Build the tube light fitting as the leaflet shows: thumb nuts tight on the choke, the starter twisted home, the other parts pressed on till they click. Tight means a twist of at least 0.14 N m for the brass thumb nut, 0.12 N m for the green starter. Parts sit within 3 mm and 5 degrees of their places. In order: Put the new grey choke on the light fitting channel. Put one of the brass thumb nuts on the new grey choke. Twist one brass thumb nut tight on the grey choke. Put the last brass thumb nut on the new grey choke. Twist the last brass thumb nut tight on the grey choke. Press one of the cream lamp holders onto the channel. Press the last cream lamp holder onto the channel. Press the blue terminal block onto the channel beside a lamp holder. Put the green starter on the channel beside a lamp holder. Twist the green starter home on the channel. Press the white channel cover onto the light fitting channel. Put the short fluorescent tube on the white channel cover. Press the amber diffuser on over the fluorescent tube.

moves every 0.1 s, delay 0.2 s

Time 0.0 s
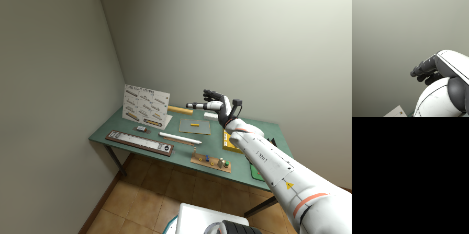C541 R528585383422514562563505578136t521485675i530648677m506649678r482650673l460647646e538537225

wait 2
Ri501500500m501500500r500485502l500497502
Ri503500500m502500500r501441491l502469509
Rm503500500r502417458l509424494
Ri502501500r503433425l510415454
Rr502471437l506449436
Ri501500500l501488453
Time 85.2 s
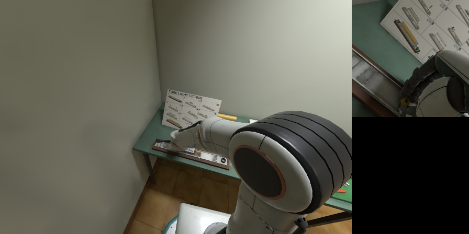C541 R505674372500600500519500598013t521548676i534583679m509583678r487559583l469558575e535535273

R501500500m500501500l500498505
R501499500500501501500t500501500r499499503l501499506
Rr500500503l501499504
R501499499500500500500r500500503
R501499499r500500503l501500502
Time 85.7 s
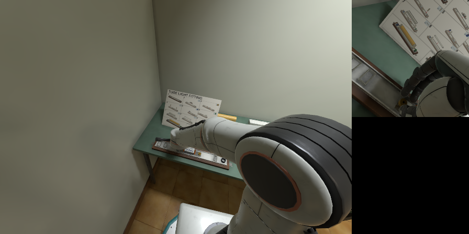C541 R505672372500600500519500598014t521549676i534585679m509584678r486558587l469556581e535535272

Rr500500503
R501499498500494500500t500505500i500494500m500495500r500499504
R501499495500485500500
R502499494500484500500t500501499i499497499m500499499
R502499496501491500500t501508498i499495498m500496498r500500499l500500499
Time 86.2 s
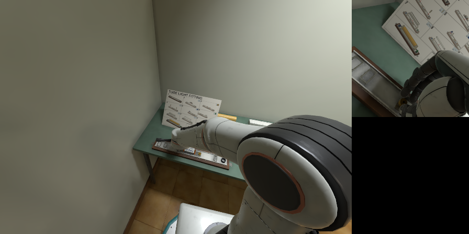C541 R505671371500600500512500599009t521551677i534582679m509582678r486557593l470556584e536534271

R501503498t500501500i500499500m500498500r500500501l500500501
R500510499500500501500t501505498i500497499m500497499r500500499l500500499
R500511501500511501500t501513495i498493497m499494497r500501496l500501497
R499507500500529500500t500498501i500502501m500501501r500500501l501500500
R498506499499541500500i501505502r500500502
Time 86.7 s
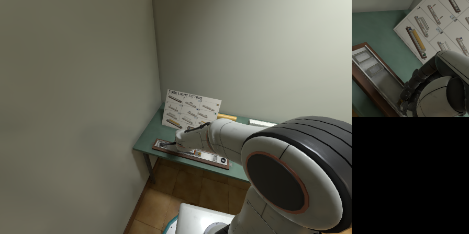C541 R505673371499600501503499600000t522558675i533575677m509577677r486557593l470556584e537534271

R498505499498546500500i502507503l500500502
R497505500498549499500i502509503l500500501
R497506501498550499500i502510503m500503502
R497506502498551500500i502510504m500503502
R498506502498551500500i502510504m500503502
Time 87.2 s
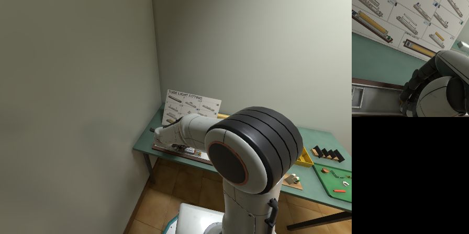C541 R504673372500600502574499567000t522555676i533574676m509577677r486557594l470556585e527538280

R500506503498550500500i502511504m500503502
R501507503498550501500m500503502
R502507503498552502500i503511503
R503507503498551502500i503511503
R504507502499551501500i503512503
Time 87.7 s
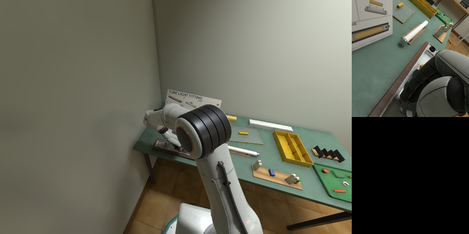C541 R503673374501600501594499467002t522554676i533576678m509579678r486557594l470556585e514555304

R505507501499551501500
R505507500499550502500i503512503
R506507500500551503500
R505507499500546502500
R503507498499527502500
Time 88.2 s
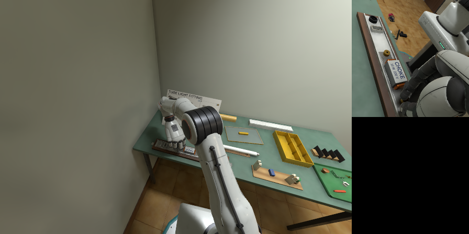C541 R505673376502600500535500406002t522554676i533577677m509578678r486557594l470556585e519564317

Ri503512503
hold
Ri503513504
hold
R500504498
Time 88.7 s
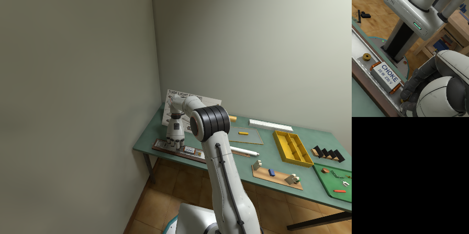C541 R506673376501600499502499400002t522554676i534578677m509578678r486557594l470556585e525565320

R501498498i503513504
R500494497500492500500
R498495497501472500500i500503500m500500499
R496497497501456501500i498491497m500498498
R495499497500450500500i498490497m500498499
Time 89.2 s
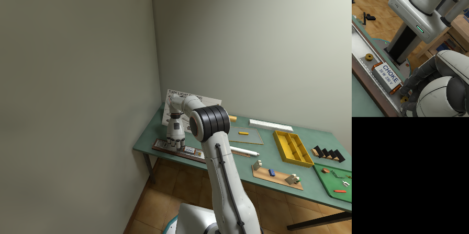C541 R506672376501600500512500401010t522554676i536590681m509581679r486557594l470556585e525565319

R496499496500448499500i499493498
R496499495500449499500
R497498495501449499500
R498498494501449499500
R499498494501450499500
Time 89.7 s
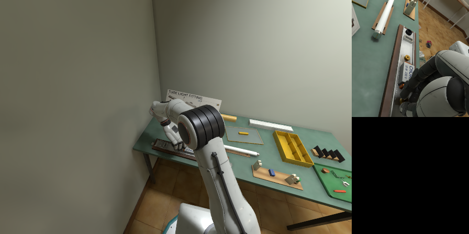C541 R504672374499600500588501453003t522554677i534579678m509579678r486557594l470556585e516558308

R500498494501450499500
R501498493501448499500
R502498493501448499500
R503498494501449500500
R504498496501451500500
